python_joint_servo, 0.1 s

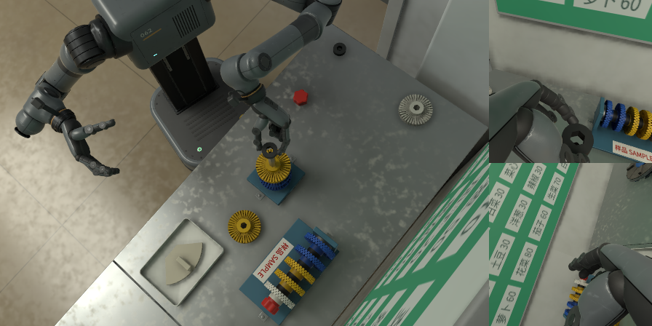R joints -26 33 60 143 -88 60 -88, 380 -306 390, 64 77 6, 74 -59 -34, 96, tips 17 -13 122, 29 106 124, 6 107 125, -18 107 121. L joints 61 48 -36 116 -142 98 -59, 574 32 265, 44 -50 -74, -68 -73 9, 24, tips 18 -17 123, 26 -70 125, 6 -45 63, -14 -43 56. Torso joints 580. Base. Camera 978 -137 1534, -31 7 -95, 55 82 -12
right.servo_j([-0.445, 0.576, 1.052, 2.495, -1.538, 1.051, -1.540])
right.gripper.move(0.096)
right.move_thumb(0.017, -0.013, 0.122)
right.move_index(0.029, 0.106, 0.124)
right.move_middle(0.006, 0.107, 0.125)
right.move_ring(-0.018, 0.107, 0.121)
left.servo_j([1.068, 0.829, -0.627, 2.024, -2.474, 1.707, -1.037])
left.gripper.move(0.024)
left.move_thumb(0.018, -0.017, 0.123)
left.move_index(0.026, -0.070, 0.125)
left.move_middle(0.006, -0.045, 0.063)
left.move_ring(-0.014, -0.043, 0.056)
torso.move(0.580)
base.move(0.000, 0.000, 0.000)

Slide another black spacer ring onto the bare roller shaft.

left.servo_j([1.064, 0.833, -0.625, 2.026, -2.469, 1.698, -1.044])
left.gripper.move(0.009)
left.move_thumb(0.019, -0.023, 0.123)
left.move_index(0.026, -0.064, 0.124)
left.move_ring(-0.013, -0.042, 0.057)
